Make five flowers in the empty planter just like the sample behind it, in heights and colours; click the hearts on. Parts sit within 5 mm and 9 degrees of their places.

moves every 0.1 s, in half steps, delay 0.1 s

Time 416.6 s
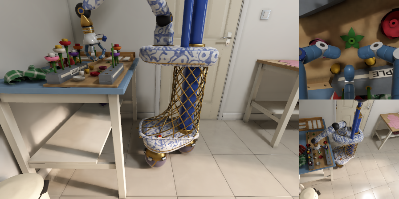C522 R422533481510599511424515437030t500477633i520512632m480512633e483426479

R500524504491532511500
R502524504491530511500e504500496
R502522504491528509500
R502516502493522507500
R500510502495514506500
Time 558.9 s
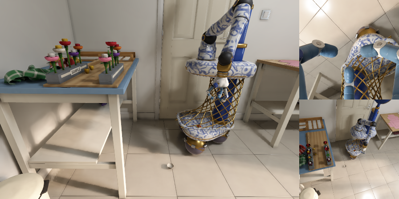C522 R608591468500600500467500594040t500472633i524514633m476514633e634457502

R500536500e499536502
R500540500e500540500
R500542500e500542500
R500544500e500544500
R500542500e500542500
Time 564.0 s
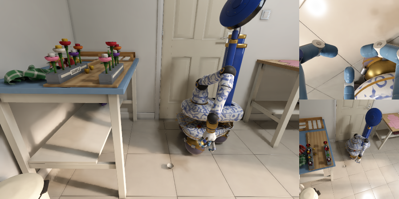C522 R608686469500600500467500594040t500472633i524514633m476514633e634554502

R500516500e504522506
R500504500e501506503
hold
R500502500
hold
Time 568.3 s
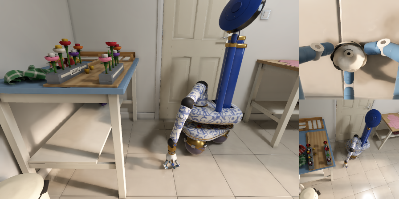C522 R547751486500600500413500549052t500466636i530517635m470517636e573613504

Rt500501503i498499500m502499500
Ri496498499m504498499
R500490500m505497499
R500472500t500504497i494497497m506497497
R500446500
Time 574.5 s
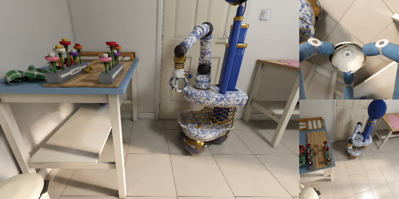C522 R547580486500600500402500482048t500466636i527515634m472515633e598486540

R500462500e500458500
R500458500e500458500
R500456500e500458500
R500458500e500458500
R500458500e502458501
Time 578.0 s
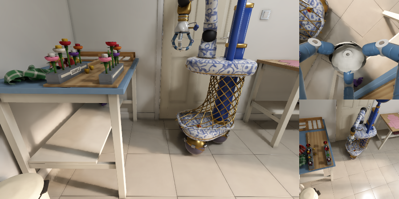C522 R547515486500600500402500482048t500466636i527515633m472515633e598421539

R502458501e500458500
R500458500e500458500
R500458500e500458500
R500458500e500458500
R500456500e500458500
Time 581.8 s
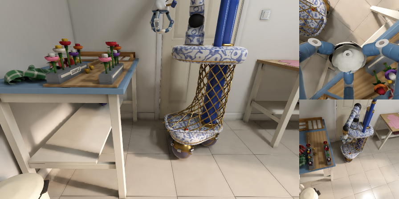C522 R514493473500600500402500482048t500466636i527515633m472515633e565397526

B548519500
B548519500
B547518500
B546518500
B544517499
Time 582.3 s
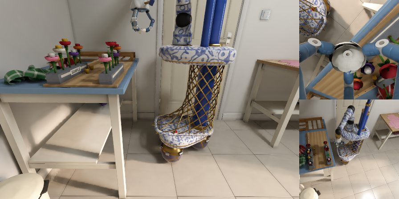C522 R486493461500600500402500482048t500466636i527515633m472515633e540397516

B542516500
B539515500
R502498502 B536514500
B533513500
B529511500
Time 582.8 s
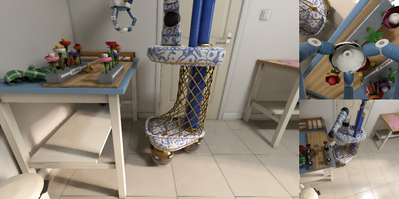C522 R466493454500600500402500482048t500466636i527515633m472515633e518397507

B524509500
B519508500
B514506500
B509504500
hold
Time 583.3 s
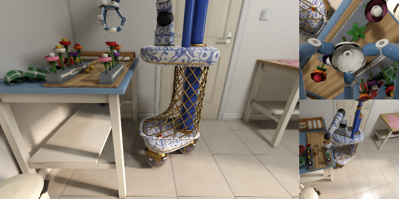C522 R454493449500600500402500482048t500466636i527515633m472515633e506397502

hold
hold
hold
hold
hold
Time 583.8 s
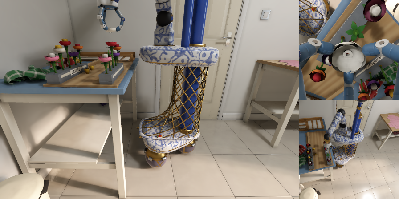C522 R453493448500600500402500482048t500466636i527515633m472515633e505397502

R484516497498490500500
R470534494496482498500
R468546493494478496500
R476548496494478498500
R488540499494486500500
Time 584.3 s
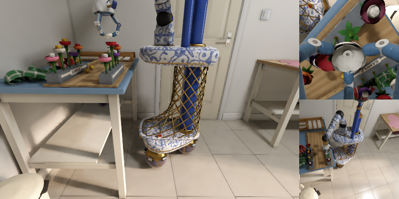C522 R448501447503600498405502469048t500466636i527515633m472515633e500400499

R496524500498496500500
R500510502
hold
hold
hold
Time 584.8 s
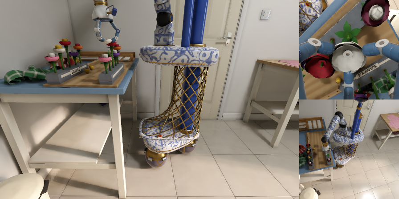C522 R447506447503600497406501465048t500466636i527515633m472515633e497402497

R504508494
R511518491
R513524489
R511522489
R506522495
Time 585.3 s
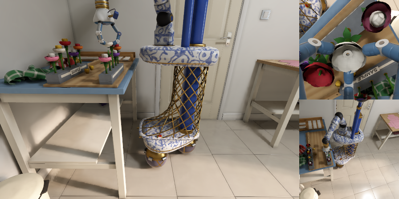C522 R449509446503600497406501465048t500466636i527515633m472515633e497403495

R502524498
R500528500
R500528500
R500518502
hold
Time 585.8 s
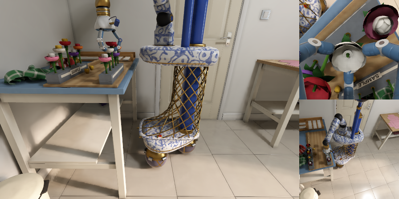C522 R450516445503600497406502465048t500466636i527515633m472515633e495406493

R500500500
hold
Rt500504497i497498499m503499499
Rt500501500i499499500m501499500
Rt500499501i501500500m500500501
Rt500498502i501501500m499500502
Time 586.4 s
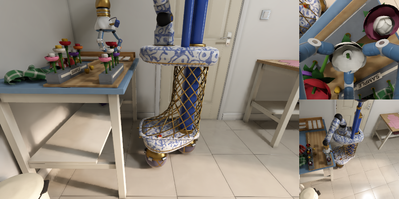C522 R450517445503600496406501465048t500466635i527515633m472515633e495406492

Rt500498503i502501501m498501503
Rt500498503i502501502m497501504
Rt500497504i505503506m496502505
Rt500499501i504503506
Rm498502502
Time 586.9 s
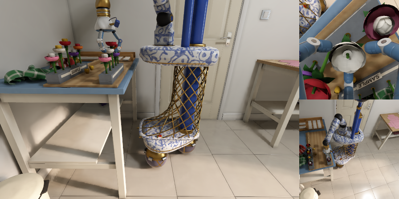C522 R450517445503600496406501465058t500462641i532518637m468517639e495406492

hold
hold
hold
R500496500
R500478500
R496458504
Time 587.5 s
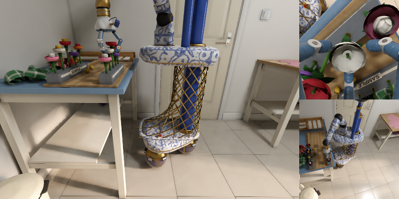C522 R450517445503600496406501465060t500462640i534519640m467519640e495406493

R479438516500504500500
R455430532500508502500
R434440547502512504500
R421462556504516504500
R415492559504518504500
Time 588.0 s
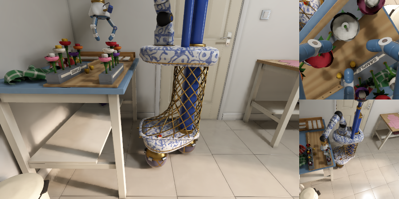C522 R443503449501600496405500469060t500462640i534519640m467519640e496401499

R415520559504518504500
R427550552504516504500
R440576541504516504500
R455592532503518506500
R464600527503518506500e464546469
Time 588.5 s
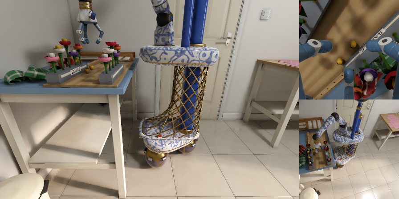C522 R422507464498600499401498484060t500462640i534519640m467519640e485408499

R470604524503516506500
R472600520504512504500
R477582516502508504500
R485558511
R493532507
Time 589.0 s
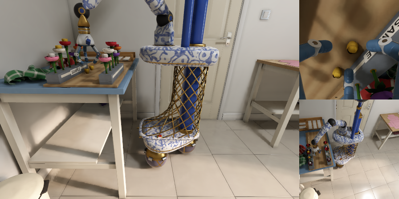C522 R411535472495600504400495499060t500462640i534519640m467519640e474421492

hold
hold
hold
hold
R496506502t500502499i497499497m502499497
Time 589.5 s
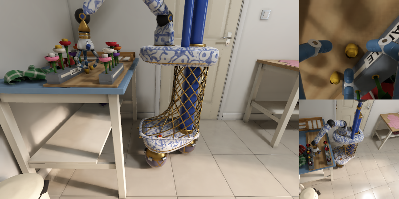C522 R410539473494600503400494499060t500462640i534519640m467519640e472424492

R494510503t500508494i493496493m507496493
R492512505t500513493i490494493m510495493
R490512505t500509494i491495495m510495495
R490512505i493496498m507496498
R492514505
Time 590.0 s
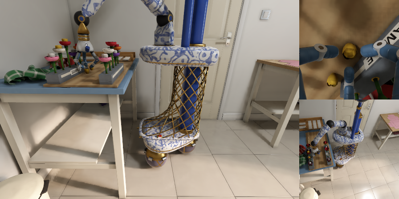C522 R408542474494600503400494499037t500474633i523513633m477513633e470426492

R496520502t500502500
R498526500t500503500
R500518500t500497501i493496496m507496496
Rt500501500i499500500m501500500
hold
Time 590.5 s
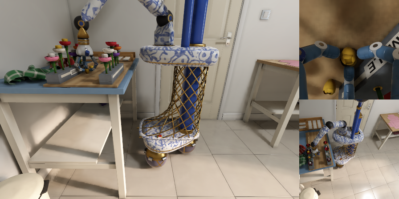C522 R407547474494600503400494499030t500476633i519511632m481511632e468429491

Rm497502502
Rt500503500i499499501m501499501
Rt500505500i496497500m504498500
Rt500505500
Rt500505500i496497500m504498500
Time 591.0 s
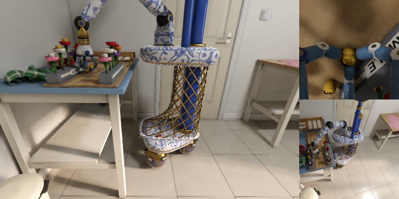C522 R407547474494600503400494499024t500479633i517510633m483510632e468429491

Rt500499500i499500500m500499500
Rt500501498i496498497m503498497
Rt500504496i493496495m506496495
Rt500504498i495497497m505497497
R500496500t500503499i497498498m504498498
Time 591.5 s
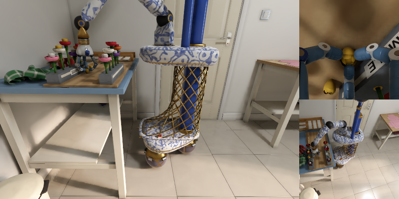C522 R407547474494600503400494499020t500480632i515509632m484509632e468429491

R504480498t500503499i496498498
R510460495i495497497m505497497
R523436490t500504498m506497497
R535418489t500505497i494496496m506496496
R539406489i493496496m507496496
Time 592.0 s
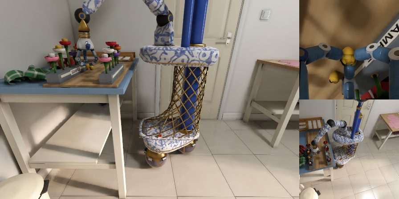C522 R411537472493600503400493499020t500481632i515509632m485509632e472423492

R539400491
R543402490
R551408490
R563416487
R575428486
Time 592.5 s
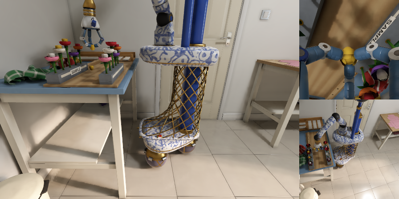C522 R423511470493600503400493499020t500481632i515508632m485509632e488406498

R588440483
R590454481
R582468485
R565480487
R535498493
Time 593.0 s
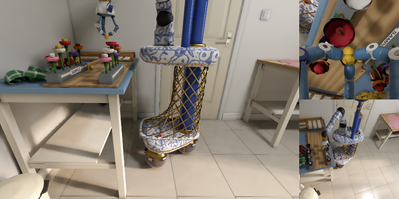C522 R445498465493600503400493499020t500481632i516508632m485509632e505395506

R510512497
hold
Ri492497495m506495495
hold
hold
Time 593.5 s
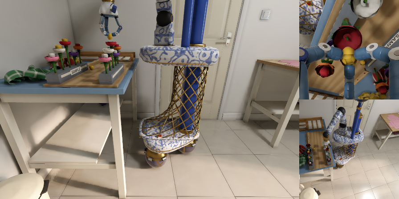C522 R448499465493600503400493499020t500481632i515508632m485509632e506395506

R504504496t500503499i495498497m504496497
R507508491498500502500
R507510489
R507510491498500502500
R505514492
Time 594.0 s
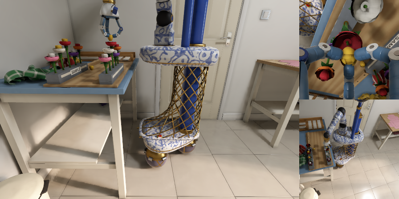C522 R449501463492600502400493499020t500480632i515509632m485509632e506395506

R502520498
R500520500
R500516500
R500510500
hold
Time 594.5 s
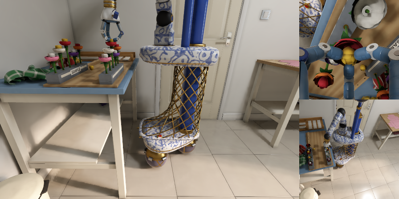C522 R450505462492600502400492499020t500480632i515509632m485509632e506396503

R500500502
hold
hold
hold
R500506500t500507496i491495494m509494494
R500512500t500512492i485491488m515490488
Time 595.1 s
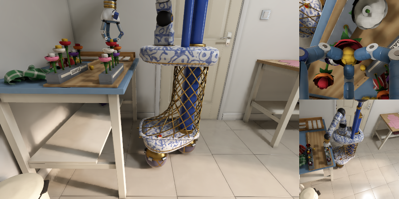C522 R450506462492600502400492499020t500480632i515509632m484509632e505396503

R500516500t500515490i481489484m519488484e501506486
R500520500t500517489i478488482m521487482
R502520500t500518487i476487479m523486479
R500516502t500519487i475486478m524485478
R500502502
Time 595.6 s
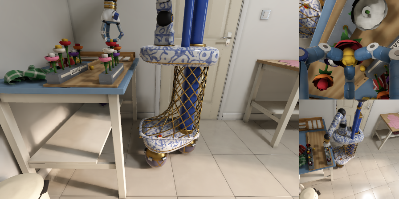C522 R450507462492600501400492499020t500481631i516509631m485510631e506396502

R500490500
R500488500
hold
hold
hold
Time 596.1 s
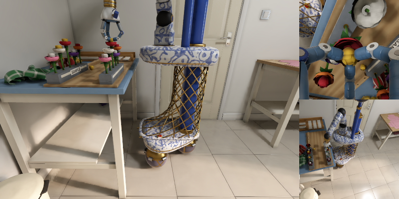C522 R450505462492600502400492499020t500481632i516508631m486509631e506396503

hold
hold
hold
R500478500
R500460496500498500500
R498462476500486500500
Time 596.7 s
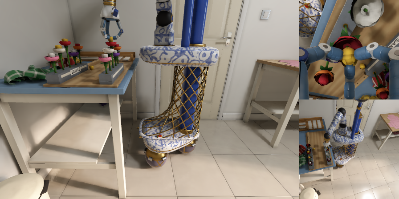C522 R450502462492600502400492499020t500481632i516508631m486509631e507395504

R494478453498472500500
R491500445498466500500
R492518449498466500500
R494532457498470498500
R495540467498476498500
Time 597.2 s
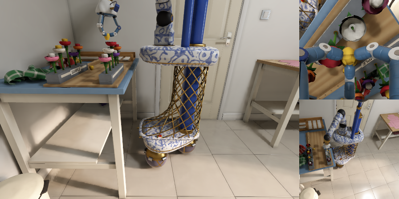C522 R448501450492600499404492473020t500481632i516508631m486509631e505398500

R498536482498488500500
R500524496
R502512500
hold
hold
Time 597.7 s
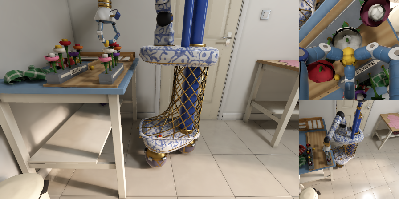C522 R448508446493600498406493466020t500481632i516508631m486509631e501401496

hold
R504502498
R508506495
R511508493
R510510495
R506514497
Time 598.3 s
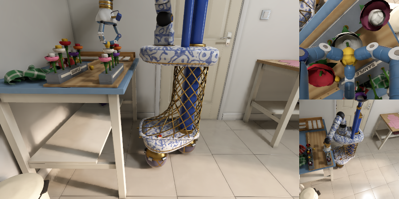C522 R449509445493600497406493466020t500481632i516508631m486509631e501402495

R502518498
R500518500
R500516502
R500510502
hold
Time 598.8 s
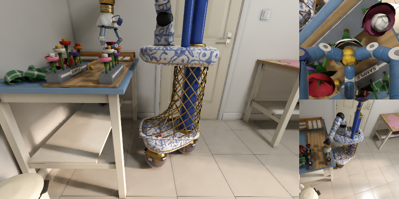C522 R450513445493600498406493466020t500481632i516508631m486510631e500403493

hold
R500508500
R500514500
R500518500
R500522500
R500522500
R500518502
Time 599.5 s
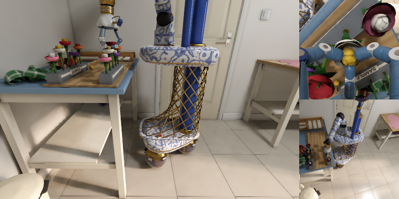C522 R450514445493600497406492466020t500481631i516508631m486510631e500403493

R500506502
R500492500
R500490500
hold
hold
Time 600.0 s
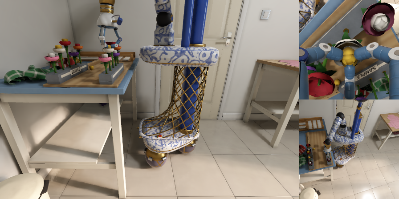C522 R450513445493600497406493466020t500481632i516508632m486510631e501403493

hold
R500504500
R500508500
R500508500
R500502500
hold
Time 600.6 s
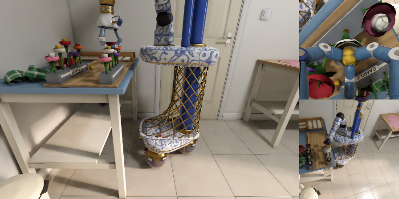C522 R450514445493600497406493466020t500481632i516508632m486510631e500403493

hold
Rt500510494i485492490m514491490
Rt500500501i499500500m501500500
Rt500499500i501500500m499500500
Rt500498500i501501500m498501500
Rt500497500i502501500m498501500
Rt500497500i503502500m497501500
Rm497502500
Rm498501500
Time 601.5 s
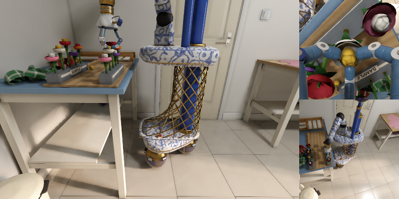C522 R450514445493600497406493466026t500478632i519510632m483511631e500403493

R500488500m498501501
R500468500i500501501
R489450513t500500501
R471436538500504500500m499500501
R451444560498508502500
